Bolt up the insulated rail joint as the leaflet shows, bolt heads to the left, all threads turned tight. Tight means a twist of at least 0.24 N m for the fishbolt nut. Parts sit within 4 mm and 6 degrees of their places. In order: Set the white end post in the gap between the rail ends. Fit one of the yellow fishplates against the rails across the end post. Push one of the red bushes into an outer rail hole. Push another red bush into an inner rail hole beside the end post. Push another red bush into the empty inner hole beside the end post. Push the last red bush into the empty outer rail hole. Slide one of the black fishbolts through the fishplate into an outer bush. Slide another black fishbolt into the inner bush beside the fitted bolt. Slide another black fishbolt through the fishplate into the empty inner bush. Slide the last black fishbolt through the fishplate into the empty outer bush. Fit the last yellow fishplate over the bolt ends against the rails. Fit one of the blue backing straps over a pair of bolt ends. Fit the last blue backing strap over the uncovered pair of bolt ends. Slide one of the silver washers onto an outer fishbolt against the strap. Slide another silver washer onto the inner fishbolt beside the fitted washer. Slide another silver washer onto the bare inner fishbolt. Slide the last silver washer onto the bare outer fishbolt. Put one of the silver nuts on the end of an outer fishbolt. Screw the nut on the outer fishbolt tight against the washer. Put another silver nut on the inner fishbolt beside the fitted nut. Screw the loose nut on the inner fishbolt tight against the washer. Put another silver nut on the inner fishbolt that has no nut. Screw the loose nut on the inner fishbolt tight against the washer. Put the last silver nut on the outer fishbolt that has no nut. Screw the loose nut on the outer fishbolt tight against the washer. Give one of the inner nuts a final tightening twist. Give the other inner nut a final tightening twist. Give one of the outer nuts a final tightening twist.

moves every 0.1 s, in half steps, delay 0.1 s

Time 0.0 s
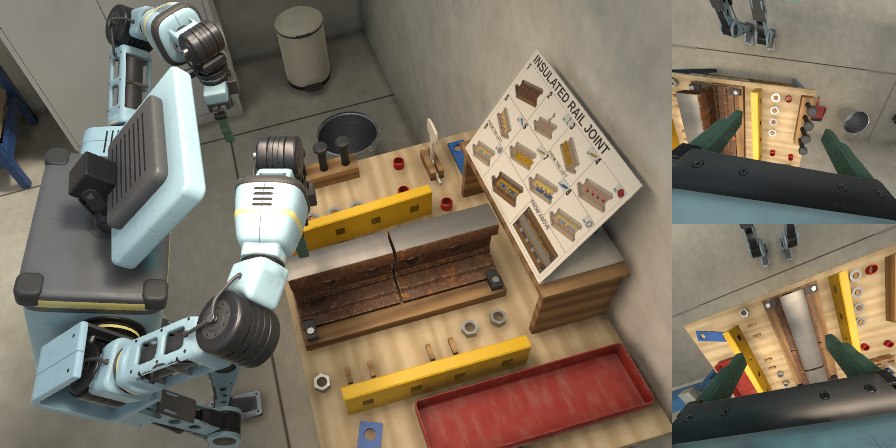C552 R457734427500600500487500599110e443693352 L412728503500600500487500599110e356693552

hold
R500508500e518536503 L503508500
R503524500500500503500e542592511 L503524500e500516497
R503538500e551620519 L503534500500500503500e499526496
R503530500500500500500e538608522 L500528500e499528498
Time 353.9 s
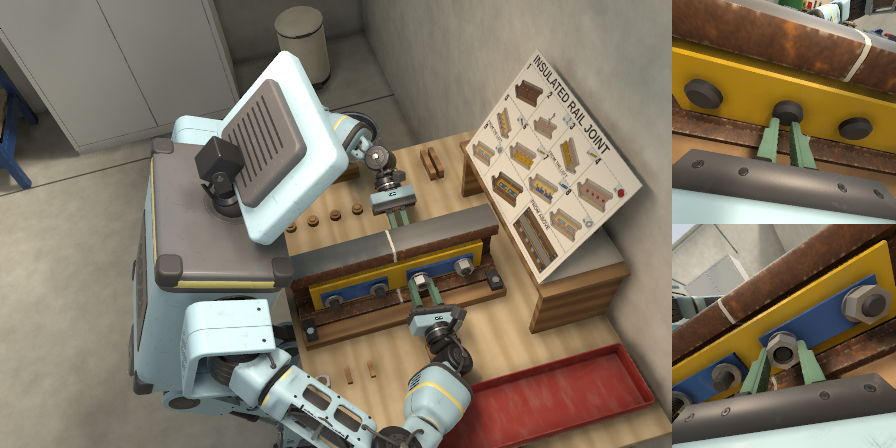C552 R516804436476501597590538522035e495768323 L508804466521542412403500477016e435769560

R497494500474502610500e515468508
R499494498473502609500
R500494500474502607500
R501494502474502607500e516468515
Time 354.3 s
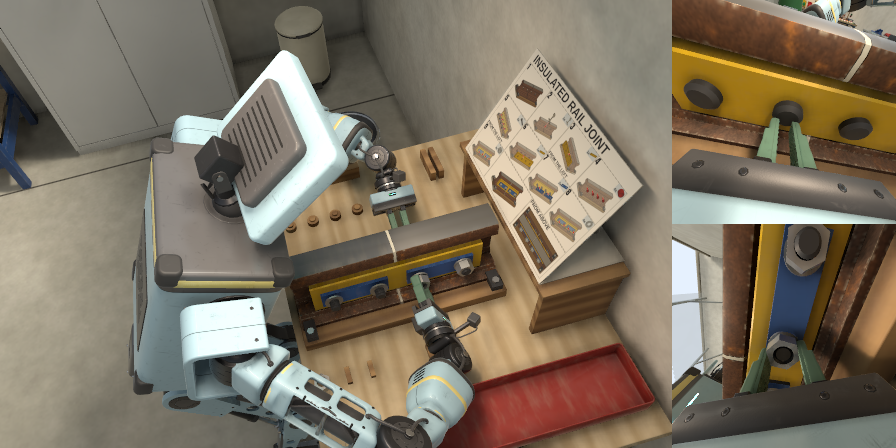C552 R515803436476501597531595507035e498761325 L508804465521542412403500477016e435769559

R503494500476502600507
R503496500484502564500
R503498500496500517513
R500500500511500458500e496510495
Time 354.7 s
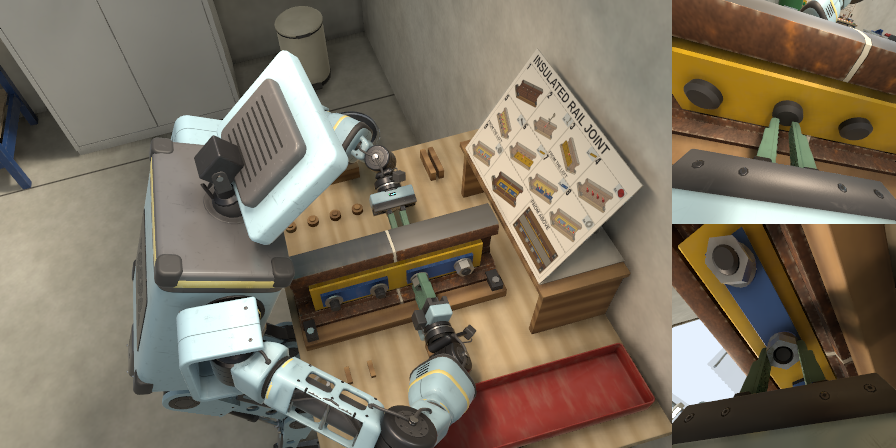C552 R516802436477501597474596493043e501755327 L508804465521542412403500477016e435769559

R499504498521500415500
R499504496525502395500e486530483
R500504497527502391500
R500504497526500393500
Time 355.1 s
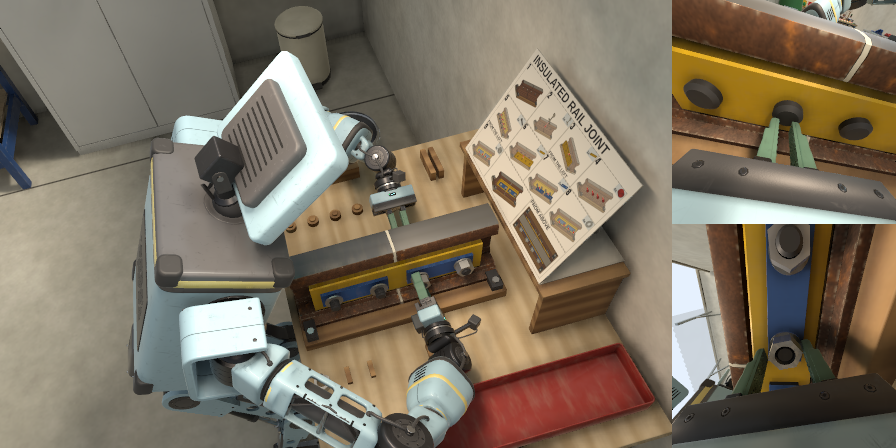C552 R515803436477500597535593508049e499759326 L508804465521542412403500477016e435769560

R503504497526500393500e485530492
R503504497526500393500
R502504499527500391500
R502504499527500391500e488530495
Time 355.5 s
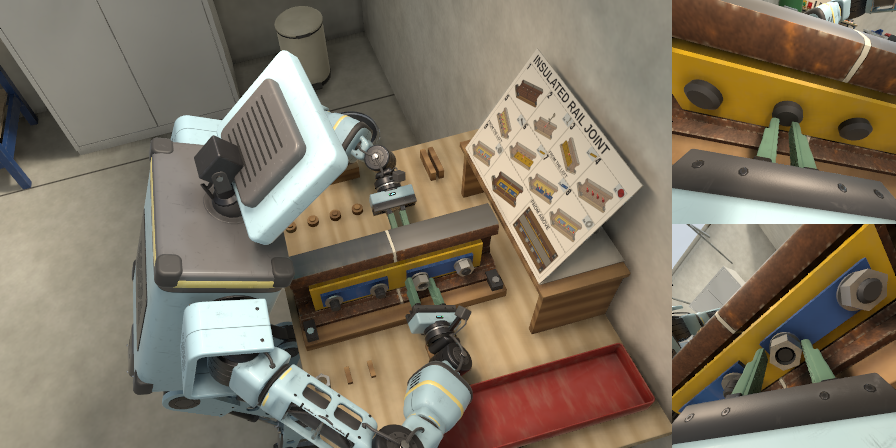C552 R516803436477501597591535522049e496766323 L508804465521542412403500477016e435769560

R503500500525500401480
R503498500515500439500
R502500499504500483500
R496500498490500540500
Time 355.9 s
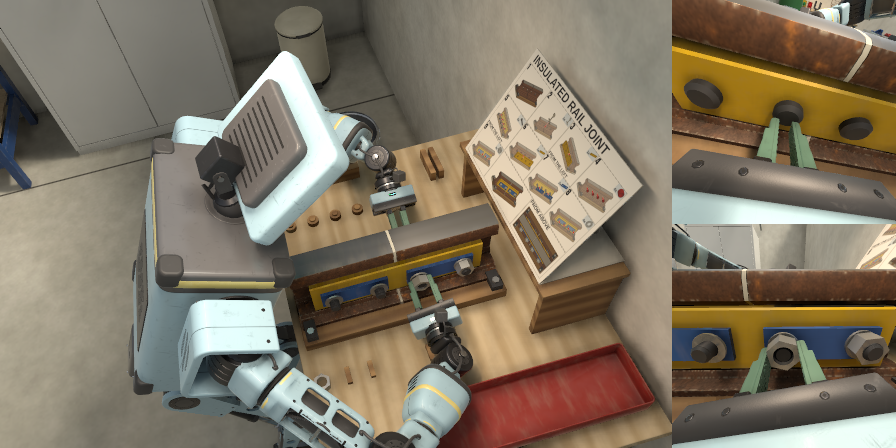C552 R516804436477500597595477523036e493772322 L508804466521542412403500477016e435769560

R495500497480500587500e512474505
R495498497474500607492
R496496498473500612500
R496496498474500610500e517468507
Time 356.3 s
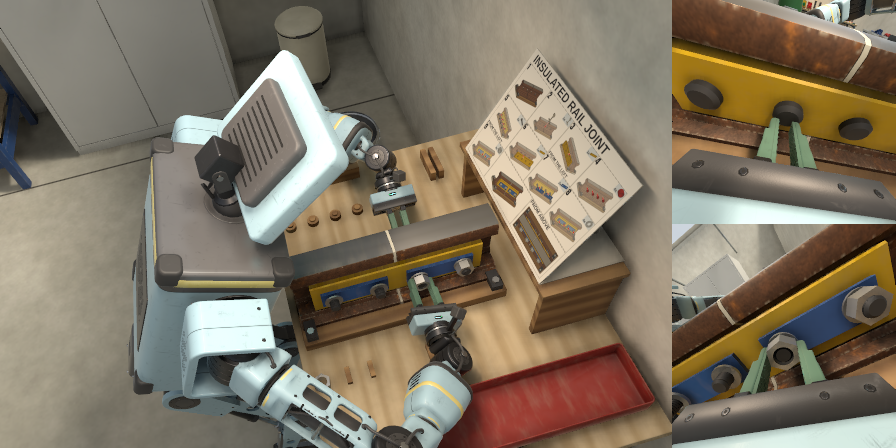C552 R516804436477501597585548520035e496766324 L508804466521542412403500477016e435769559

R496494498474500610500
R497494500474500610500
R499494498474502610500e516468515
R500494500474502610500
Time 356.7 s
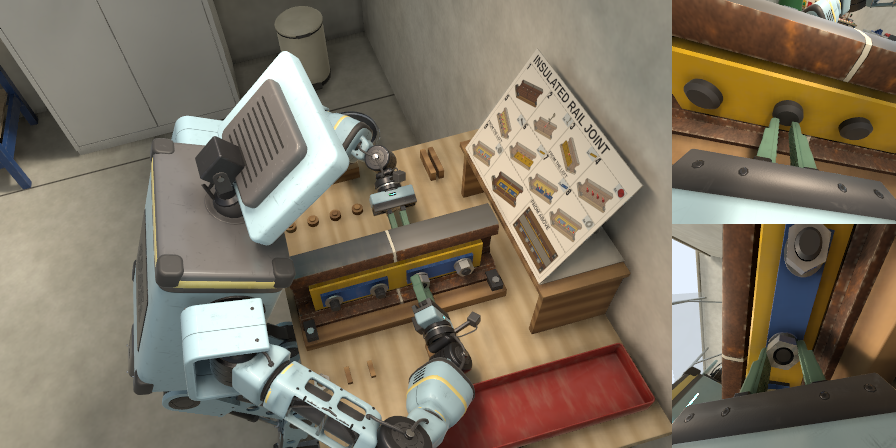C552 R516803436476501597532595507035e498761325 L508804466521542412403500477016e435769560

R502494499476502600500
R502496499486502563500
R502498499496500522500
hold
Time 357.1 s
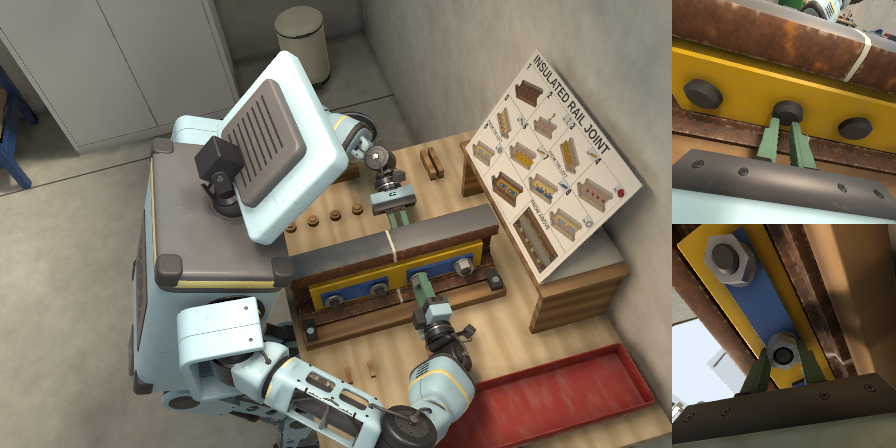C552 R516802436477501597474596493035e501756328 L508804465521542412403500477016e435769559

R502498499501502502500
hold
hold
R502498499500502500514
R502498499502502493500e501498502
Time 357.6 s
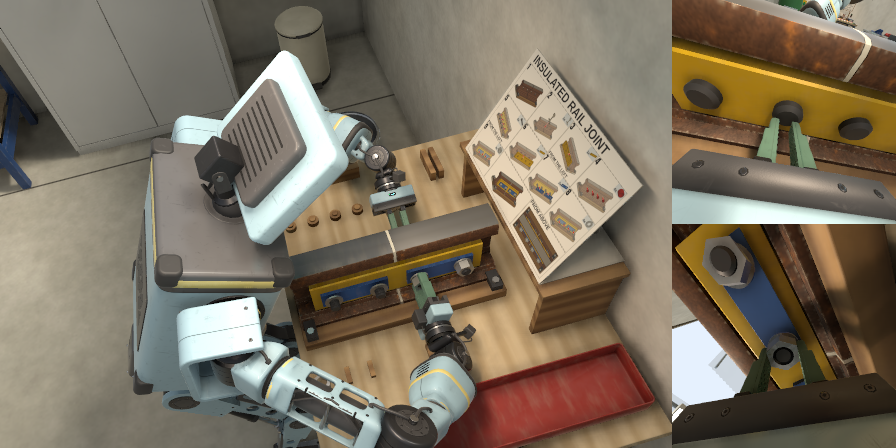C552 R516802436476501597473596493035e501755328 L508804465521542412403500477016e435769560

R500500500511502455500
R499504498521500415500
R499504496527500397500e485532486
R500504497526500393500
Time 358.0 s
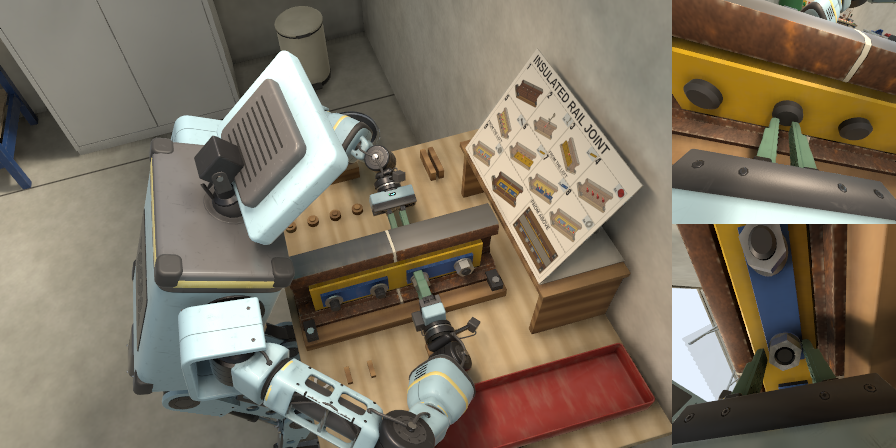C552 R516802436477501597516599503049e500758326 L508804465521542412403500477016e435769560

R500504497526500393500
R500504497527500391500e485532489
R503504497527500391500
R503502500527500394500e486530493
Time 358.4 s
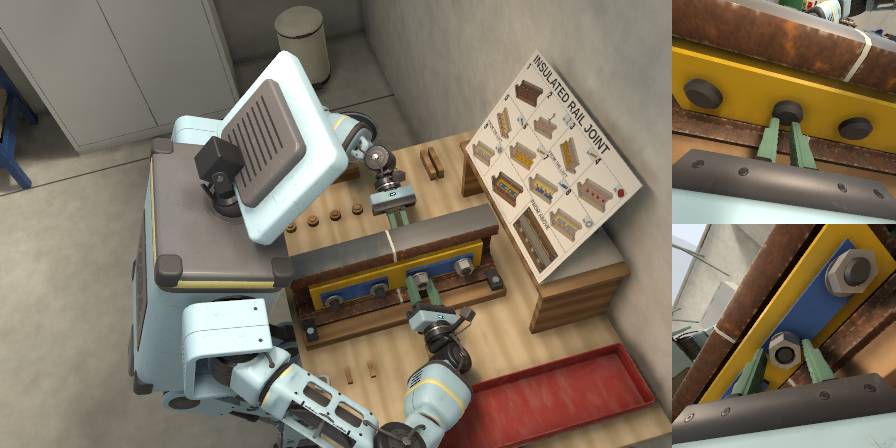C552 R515803436477501597582554519049e497765324 L508804465521542412403500477016e435769560

R504502499527500394500
R502502499524500400480e486526496
R502502499516500436500
R500500500505500485500
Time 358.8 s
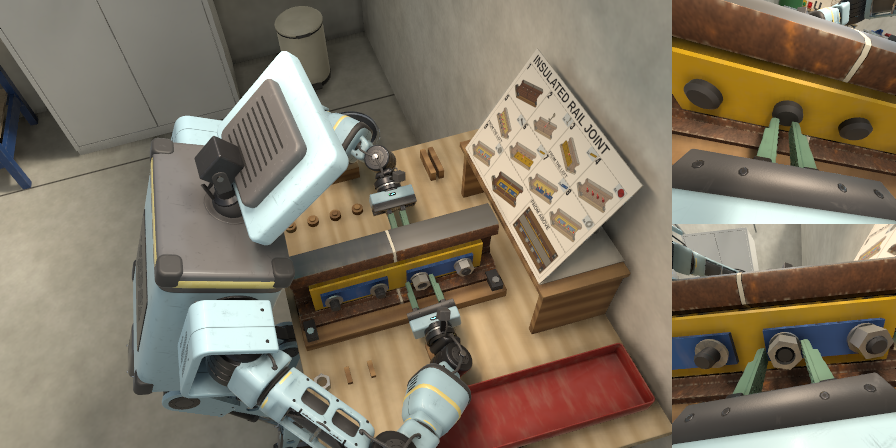C552 R516804436477501597595480523040e493771322 L508804465521542412403500477016e435769560

R496500498492500542500
R494500500480500587500e514474504
R494498500474500607492
R494498500473500612500
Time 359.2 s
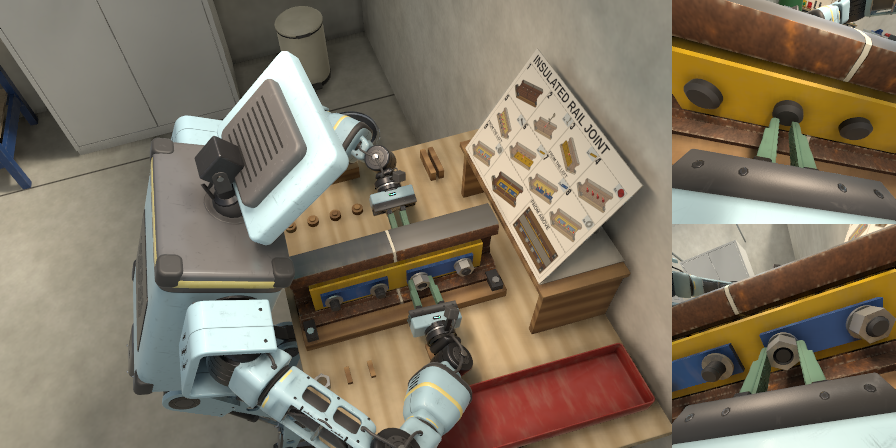C552 R516804436477501597596518523036e494769323 L508804466521542412403500477016e435769560

R496496498473500612500e515468508
R496496498473502612500
R497494500473502612500e516466510
R497496500474502610500
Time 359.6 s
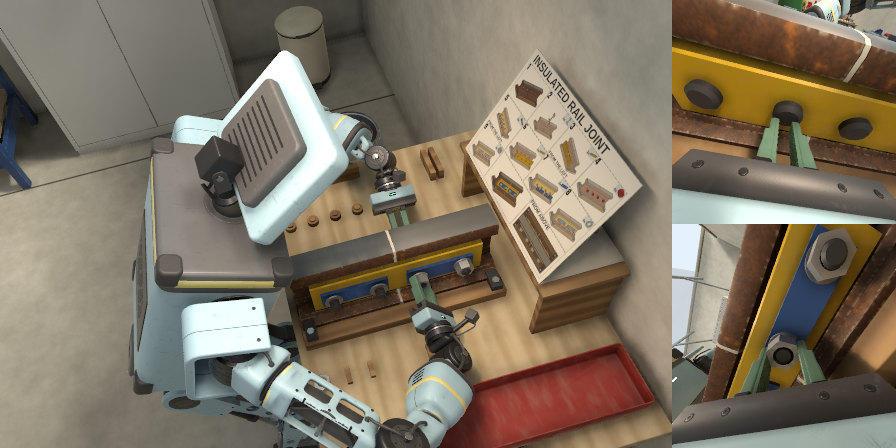C552 R516803436477501597551585512035e498763325 L508804466521542412403500477016e435769560

R500496500474502610500e516466515
R500496500476500603507
R501496502484500567500
R500498500495502518513
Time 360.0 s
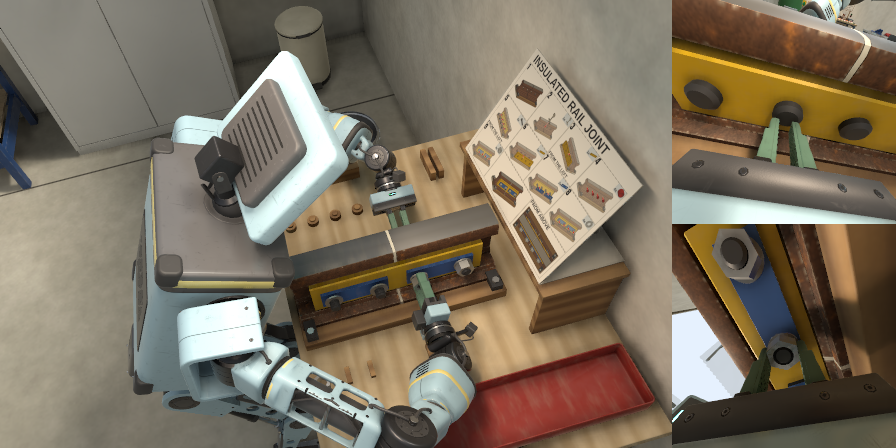C552 R516803436477500597478597494036e501756328 L508804465521542412403500477016e435769560

R500498500510502460500
R500502497521500415500e489524488
R500504497525500395500
R500504497526500393500e485528486
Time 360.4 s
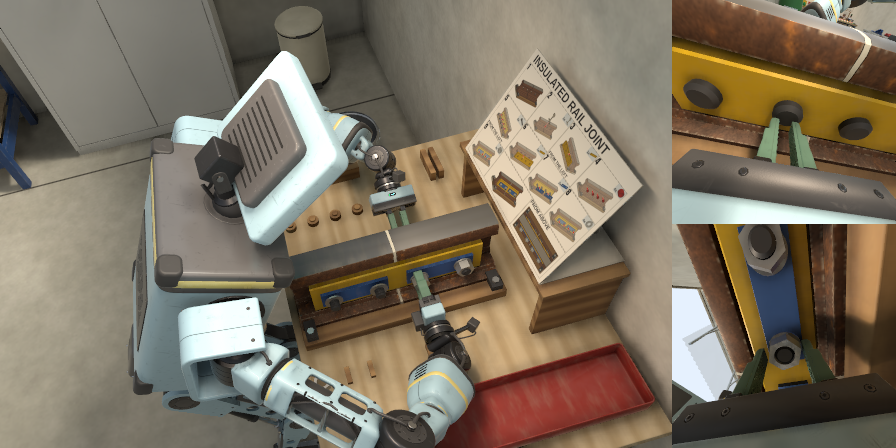C552 R515802437477501597516599503048e500758327 L508804465521542412403500477016e435769560

R500504497526500393500
R502502499527500391500
R502504499527500391500e485530492
R503504497527500394500
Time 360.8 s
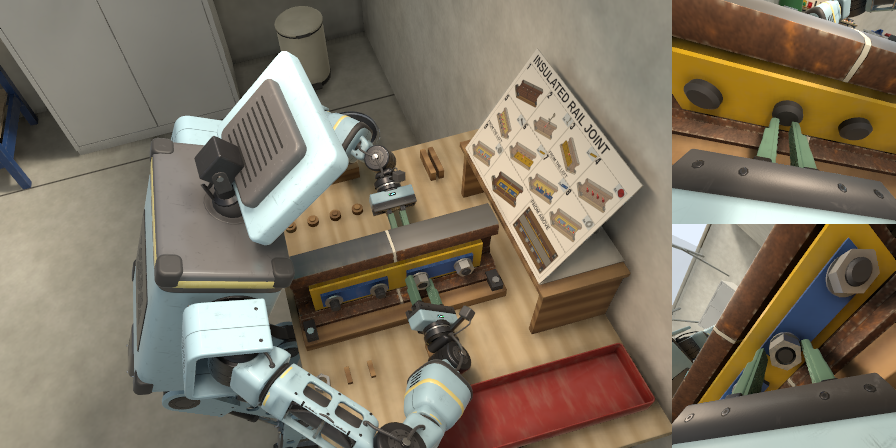C552 R515803437477501597582554519048e496765324 L508804465521542412403500477016e435769560

R504502499527500394500
R502502499524500400481e486526496
R502500499516500436500
R502500499505500485500
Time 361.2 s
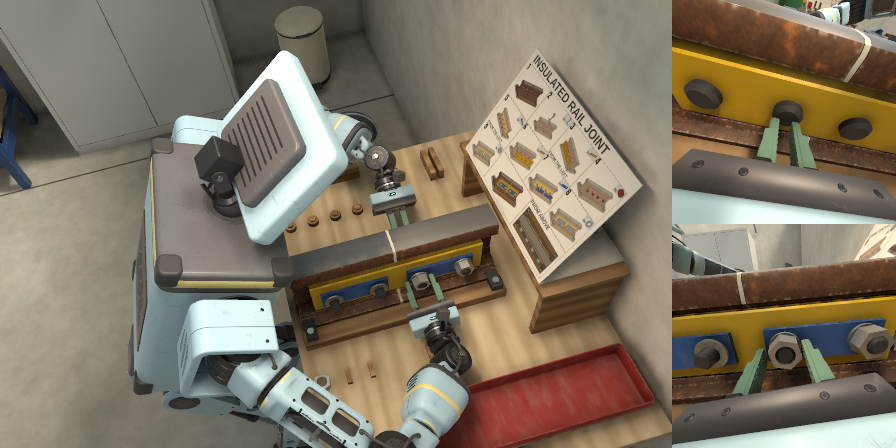C552 R516804436477501597595480523042e493771323 L508804465521542412403500477016e435769560

R496502498490498543500
R494500500479500588500e514474504
R494500500474500607492
R494498500474500610500
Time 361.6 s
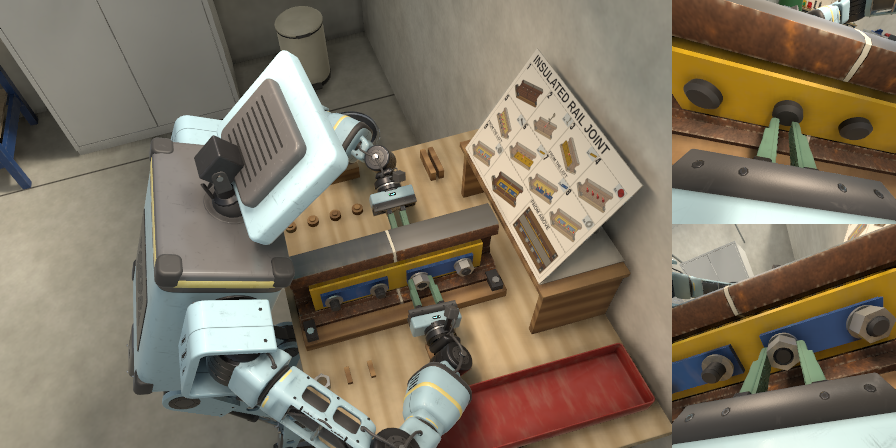C552 R516804436477500597596519523036e494769323 L508804465521542412403500477016e435769559

R494498500474500610500e518466508
R496496498474500610500
R497496500473500612500
R497496500473500612500e516468515
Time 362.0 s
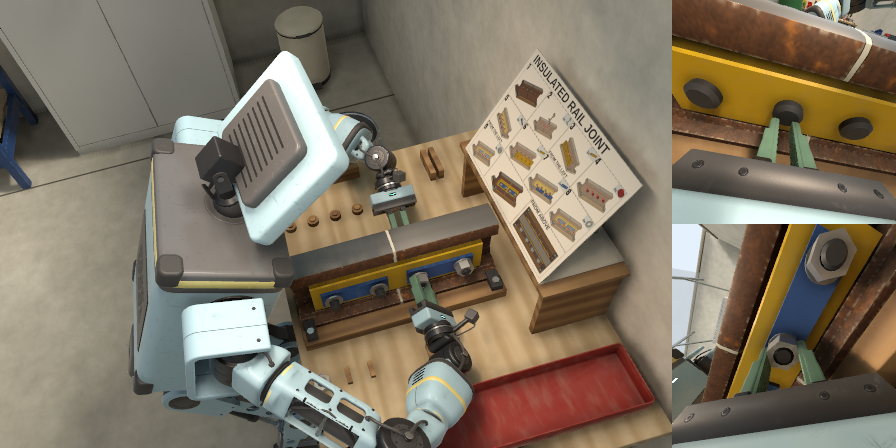C552 R516803436477500597551585512035e498763325 L508804466521542412403500477016e435770560

R498494501474500610500
R500496500476500603500
R500496500484500564500e511478512
R500496500494500524500
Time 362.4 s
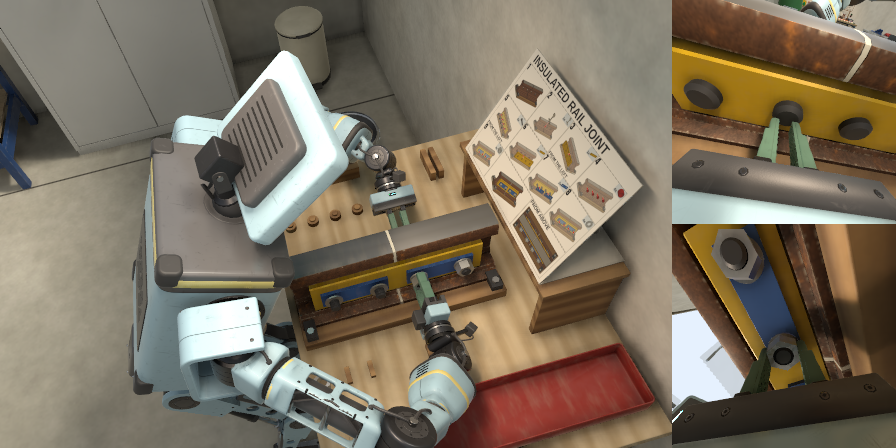C552 R516803437477500597478597494035e501757328 L508804465521542412403500477016e435769560

R500498500
hold
R500498500501502502514
hold
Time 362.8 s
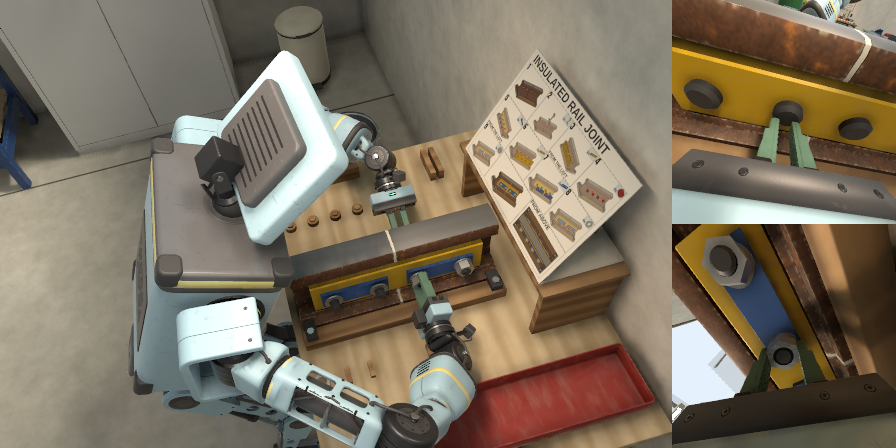C552 R516802437477501597474596493035e502755328 L508804465521542412403500477016e435769560

R500498500502500493500
R500502497510500457500
R500504497521500415500e488524486
R497504497525500395500
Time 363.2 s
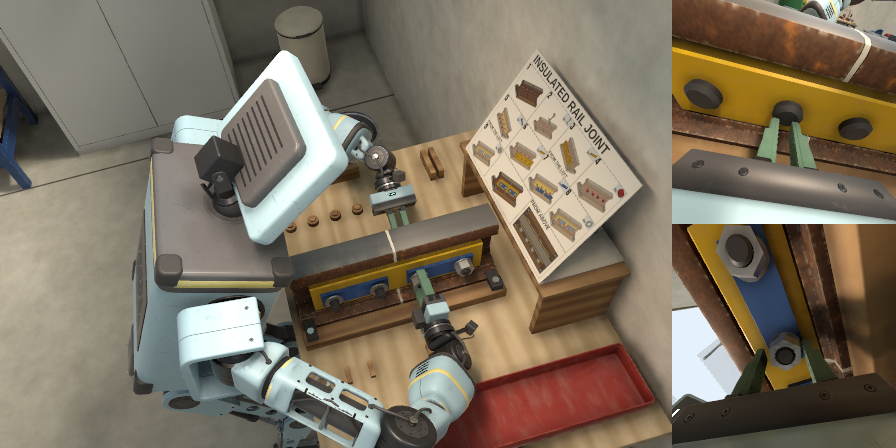C552 R515802437477501597496600498049e501756328 L508804465521542412403500477016e435769560

R500502497526500393500
R500504497526500393500e486532491
R502504499528500393500
R503504497528500393500e485530492
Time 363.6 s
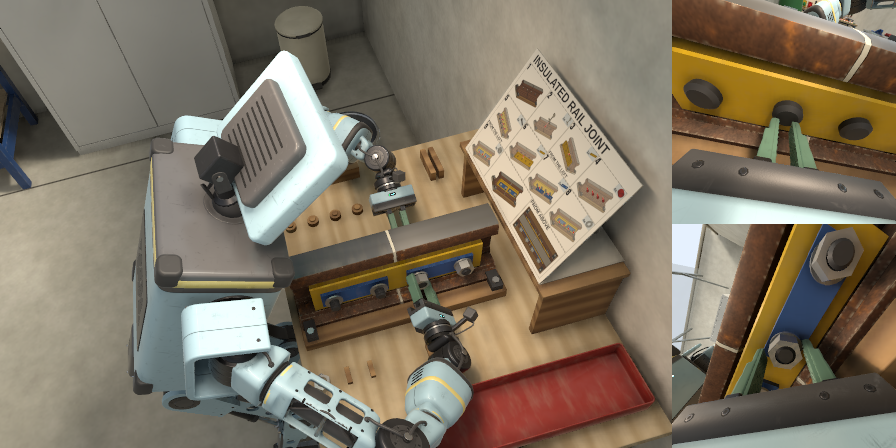C552 R515803437476501597569570516049e498763325 L508804465521542412403500477016e435769560

R503504497526500393500
R503502500526500393500
R503502500525500401480e486528496
R502500499517500437500
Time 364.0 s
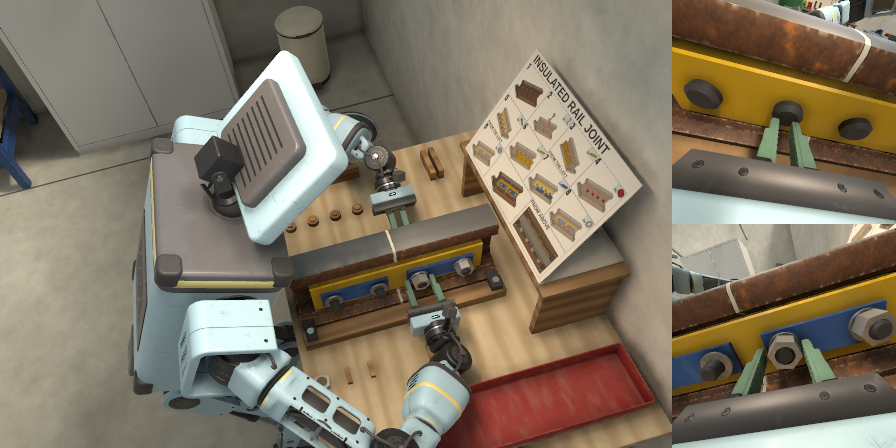C552 R516804437476501597597495524049e494770323 L508804465521542412403500477016e435769560

R502498499504500483500
R496500498492500542500
R494500500480500587500e513476502
R494498500474500607491
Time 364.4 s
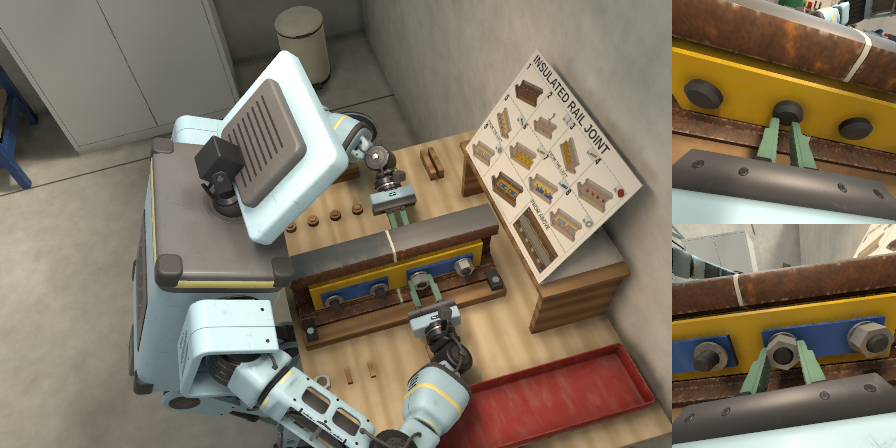C552 R516804437477500597597498523036e494771323 L508804466521542412403500477016e435769560

R496496498473500612500
R496496498474500610500e516466510
R497496500474500610500
R497494500473500609500
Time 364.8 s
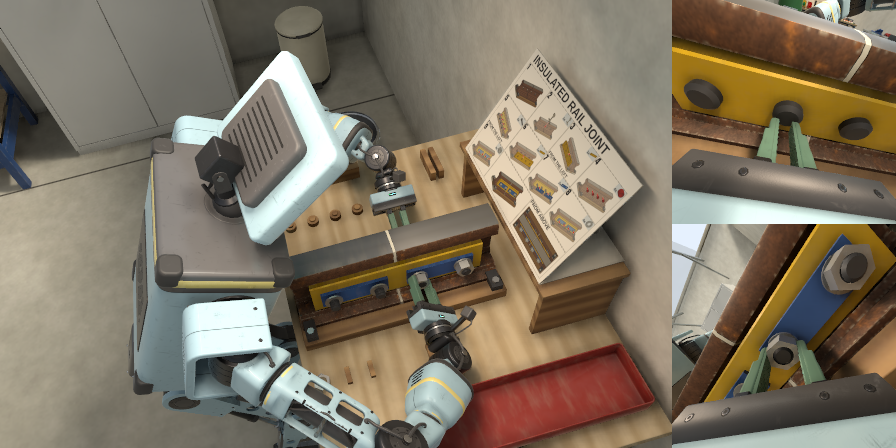C552 R516803437477500597566573516035e497764324 L508804466521542412403500477016e435769560

R500494500473500609500e516466512
R500496500476502609500
R503496500476502600507e516470518
R503496500484502564500
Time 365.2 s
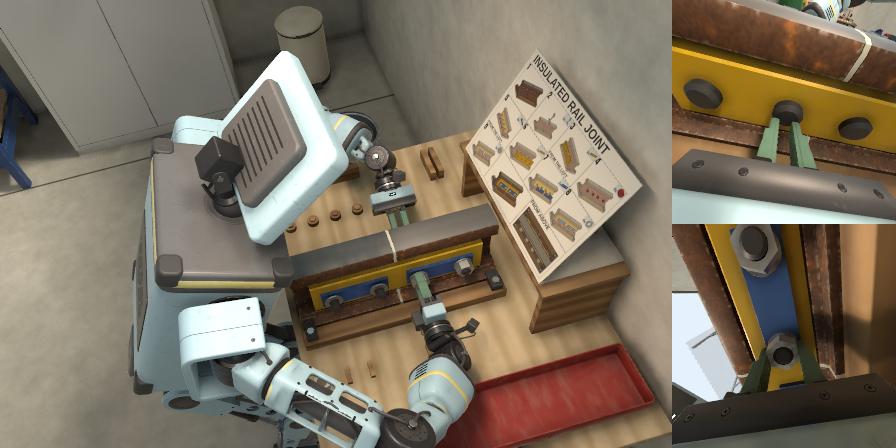C552 R515803437477500597492600498035e500758327 L508804465521542412403500477016e435769560

R503498500496502517513
R500500500511500458500
R497502497521500415500e488526486
R499504496525500395500
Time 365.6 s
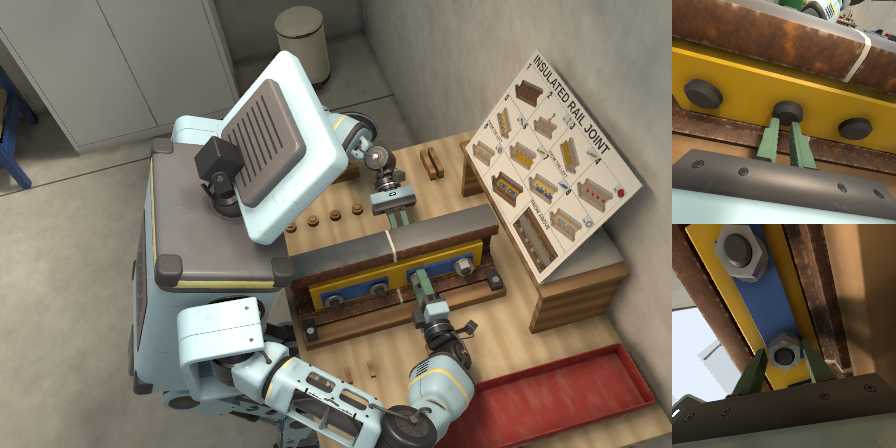C552 R515802437477501597496600498049e501756328 L508804465521542412403500477016e435769560

R500504497527500391500e485532486
R502504499527500391500
R502502499526500393500
R503502497526500393500e485528492
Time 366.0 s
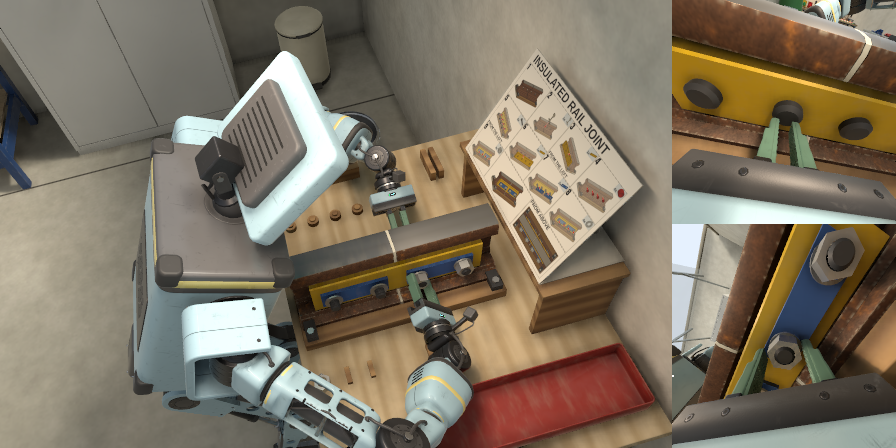C552 R515803437477500597569570516049e498763325 L508804465521542412403500477016e435769560

R502504499528500393500
R502502499528500393500e485530495
R502504499524500400480
R503500500514500437500
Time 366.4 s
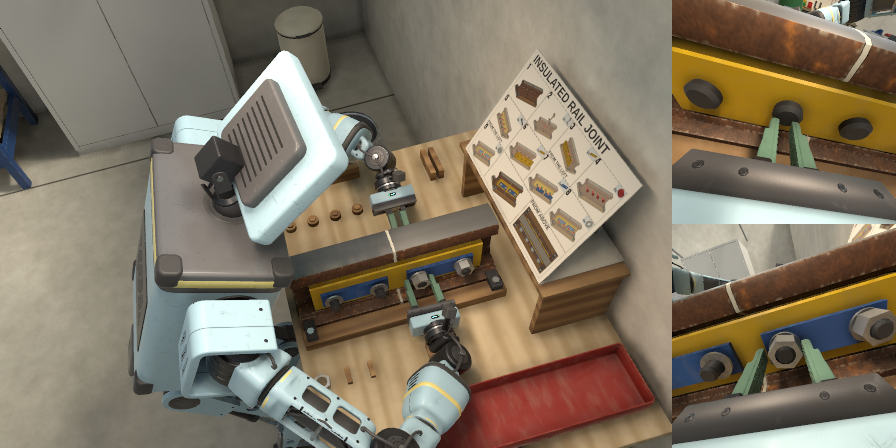C552 R516804437477500597597495523049e494770323 L508804465521542412403500477016e435769560

R502500499505500485500
R499498498492500542500
R496498498480500587500e514472504
R497498497475500605500
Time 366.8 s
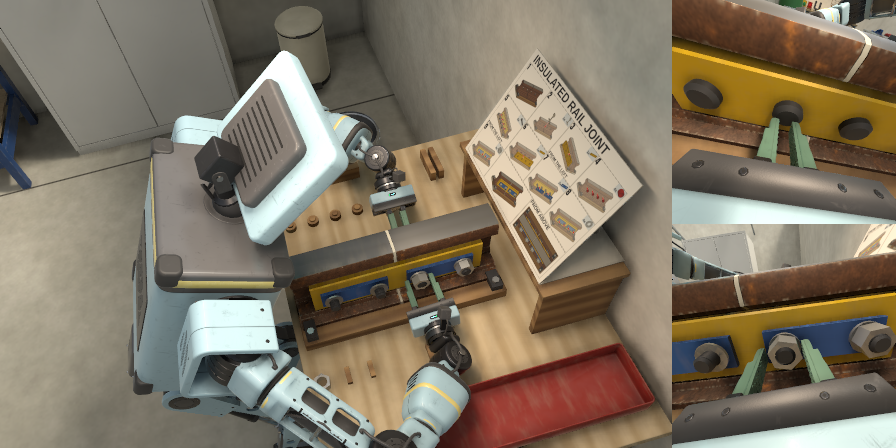C552 R516804437477500597597499523041e493771323 L508804465521542412403500477016e435769560

R496496498474500607500
R497492500474500607500e517466507
R500492500476500609500e518464511
R500492500474502607492e516468512
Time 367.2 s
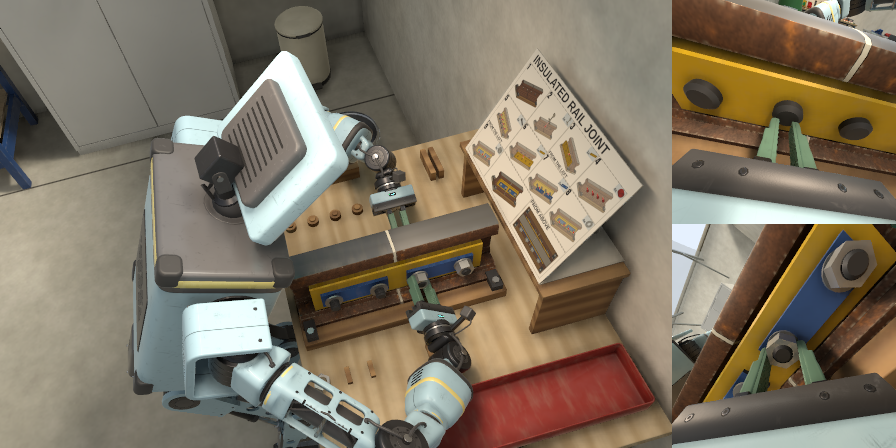C552 R515804437476501597566573516036e497765325 L508804465521542412403500477016e435769560

R503492500474502607500e515466511
R504494502473502609500e515468514
R506496500476502600500
R506498500486502563500
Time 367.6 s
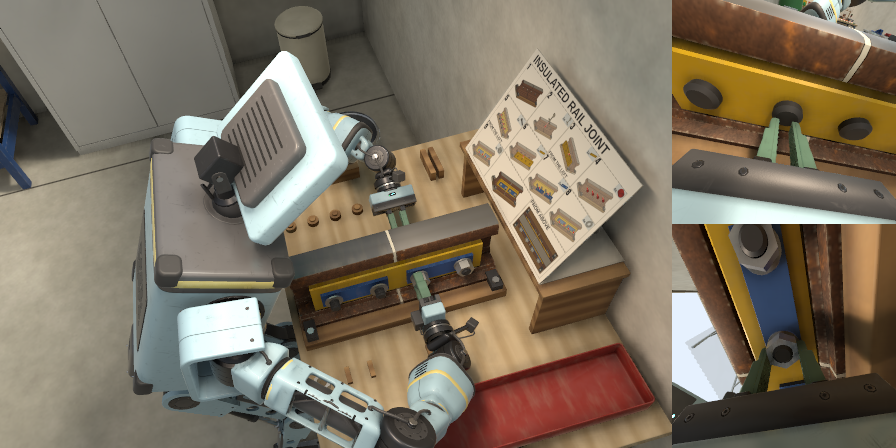C552 R515802437476501597492600497035e501757327 L508804465521542412403500477016e435769560

hold
R506500500500502503500
R506500500500502500500
hold
R506500500502502499513
